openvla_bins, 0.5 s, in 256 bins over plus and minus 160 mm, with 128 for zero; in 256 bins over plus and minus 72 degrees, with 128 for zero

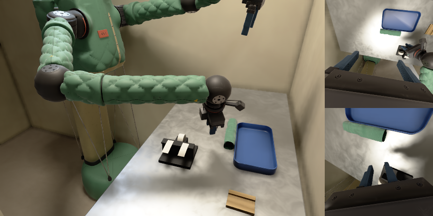R 184 72 825, 9 62 78, 13 77 -63, 33. L 314 -295 797, -8 80 60, -46 50 -73, 110. Base. Camera 579, -4 -88 -47

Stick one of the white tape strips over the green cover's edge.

63 165 73 158 150 142 75 128 128 128 128 128 128 255 128 128 128
